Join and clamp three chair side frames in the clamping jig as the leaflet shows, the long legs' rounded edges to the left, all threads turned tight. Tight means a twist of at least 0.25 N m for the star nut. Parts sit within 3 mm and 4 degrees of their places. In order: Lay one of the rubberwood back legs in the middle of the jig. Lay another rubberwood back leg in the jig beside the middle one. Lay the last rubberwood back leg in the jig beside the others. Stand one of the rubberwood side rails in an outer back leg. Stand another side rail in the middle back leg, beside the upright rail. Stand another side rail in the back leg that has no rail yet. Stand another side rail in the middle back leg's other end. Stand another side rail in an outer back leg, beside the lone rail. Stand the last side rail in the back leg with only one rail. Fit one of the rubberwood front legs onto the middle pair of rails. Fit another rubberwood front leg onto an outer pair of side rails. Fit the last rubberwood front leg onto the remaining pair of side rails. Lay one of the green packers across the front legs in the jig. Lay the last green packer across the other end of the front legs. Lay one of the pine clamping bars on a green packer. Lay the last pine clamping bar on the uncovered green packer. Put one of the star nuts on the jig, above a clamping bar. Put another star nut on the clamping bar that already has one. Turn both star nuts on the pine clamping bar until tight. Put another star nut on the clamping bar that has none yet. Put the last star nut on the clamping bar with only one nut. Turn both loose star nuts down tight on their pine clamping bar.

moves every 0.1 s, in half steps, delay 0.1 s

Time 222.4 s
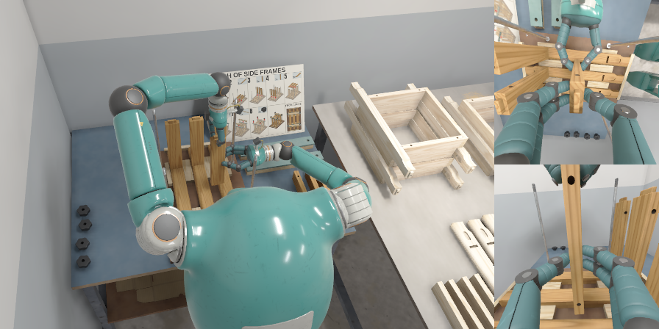C550 R500792500403500475475500597014t500483645i512514646m488514646e609780463 L494763498501600500530500405013t500515645i512485646m488485646e439684450

R504500500t500498500i500502500m500502500
R508500503t500497500i500503500m500503500
R529500508t500496500i500504500m500504500
R553500514502500498500t500493500i500508500m500508500
R559502514509498493500t500495500e531492490
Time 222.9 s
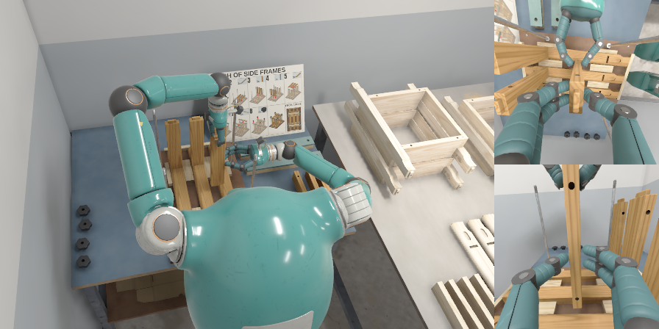C550 R504792501403500475475500597022t500479645i512518647m488518646e610780462 L494763498502600500530500405013t500515645i512485646m488485646e439684450

R547500512517496485500t500500501i500502500m500502500e528482500
R534502507532490472500t500502500
R526500504547484461500i500499500m500499500 L498496498
R526506502553478458500t500501500 L497494484
R532510500555472456500 L496490468502502502500e489476483
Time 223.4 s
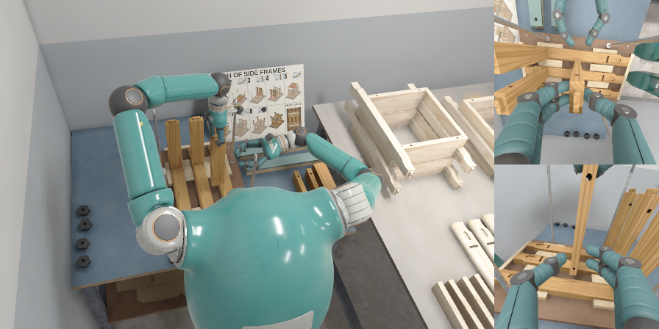C550 R516794504411535470461477589027t500477645i512522647m488521646e620767467 L494762496501600500530500405013t500515645i512485646m488485646e438683449

R546518499553466456500 L494488447e482466473
R562524497551464456500 L491490429502502502500
R581524494551462458500 L490496417502504502500
R593524487549460458500 L491508411
R600518483545458459500 L490516415500504500500
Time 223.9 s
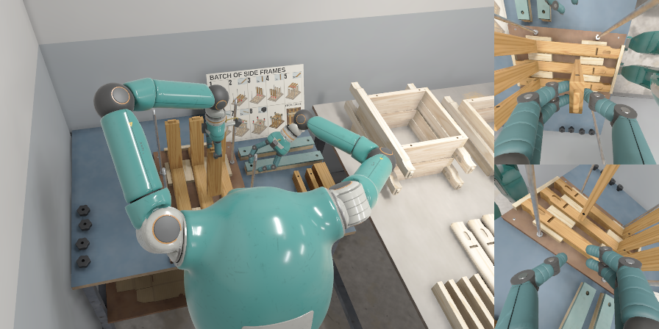C550 R532800503440575472427464558027t500477646i512522647m488521646e624753472 L492761480500600502528502404013t500515645i512485646m488485646e433677443

R604512482543458461500e543438485 L492520423e478486476
R604512478541456463500 L494516443498502498500e487490483
R604516476537454465500 L497510462498502500500
R600526475533452466500 L498508478
R596528477528452470500 L499504488
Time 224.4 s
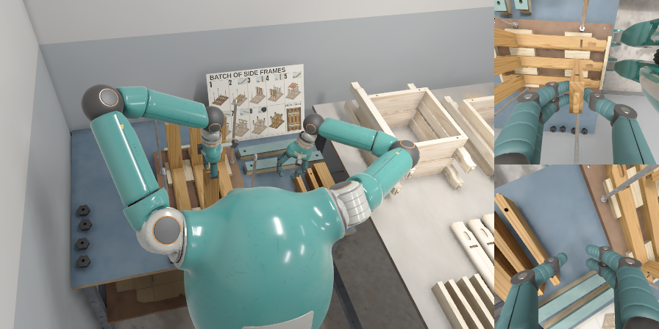C550 R561804497479597489403480510027t500477646i512522647m488521646e636739467 L490765464500600502526502403013t500515645i512485646m488485646e428673437

R582532478522456474500 L498502494
R565534483516464479500
R539540489507476486500
R518540495502488494500
R506526498
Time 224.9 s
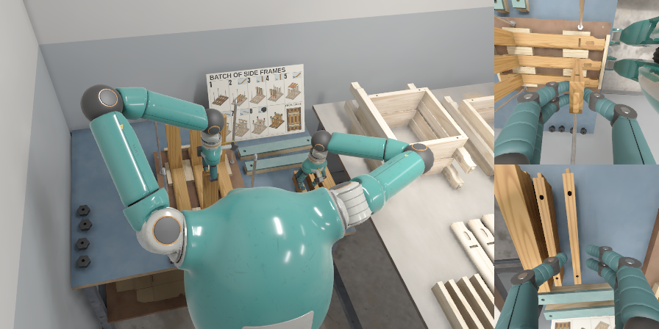C550 R579814493499600501403499476027t500477646i512522647m488521646e644734460 L490766463500600502526502403013t500515645i512485646m488485646e428673437

hold
hold
hold
R500518502500500498500 L500506498500502498500
R500538502498500498500 L500512498
R498546500 L500512498500502500500
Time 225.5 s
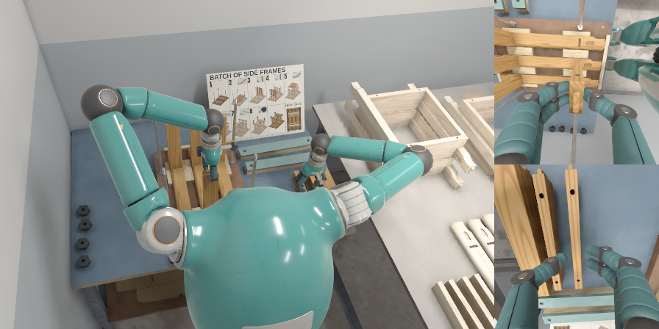C550 R580817493500600501403500476027t500477646i512522647m488521646e643737460 L490766463500600502525502403013t500515645i512485646m488485646e428674437

R500542500 L500508500
R500538500 L500508500
R500534500t500504500i500496500m500496500 L500508500
R500522500t500505500i500495500 L500508500
R500510500t500505500m500495500 L500506500
